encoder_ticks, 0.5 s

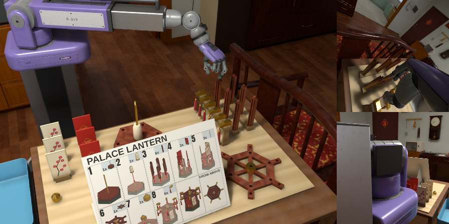R joints -67 90 181 -21 -58 27, 393 687 1006, 7 -6 -100, 72 69 1, 38, tips 15 21 122, 24 74 123, 6 74 123, -8 31 78, -18 32 70. Torso joints 703. Base. Camera 1517 211 1803, -75 19 -64, 25 97 -1
1286,3076,181,1808,1388,2360,38,15,21,122,24,74,123,6,74,123,-8,31,78,-18,32,70,703,0,0,2048

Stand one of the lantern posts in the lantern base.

1285,3066,200,1842,1413,2289,39,15,21,122,24,75,123,6,74,123,-9,31,77,-17,32,71,703,0,0,2048
